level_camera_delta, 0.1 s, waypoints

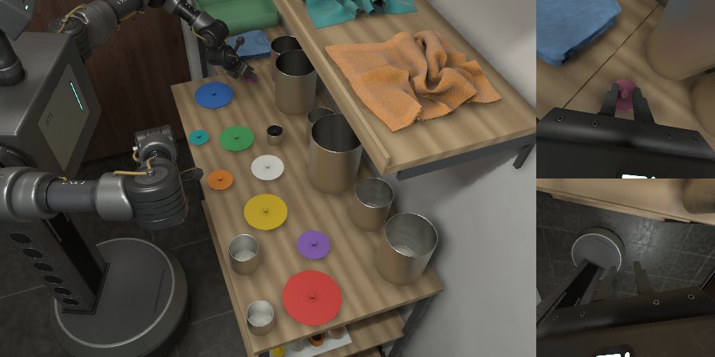R -268 1086 742, 0 100 0, 66 0 -75, 29. L -83 1181 1462, 45 77 46, 71 0 -70, 25. Camera 1207, -1 78 62, 100 1 0

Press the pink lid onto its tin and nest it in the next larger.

R500500501500500500500 L500499500500500500475
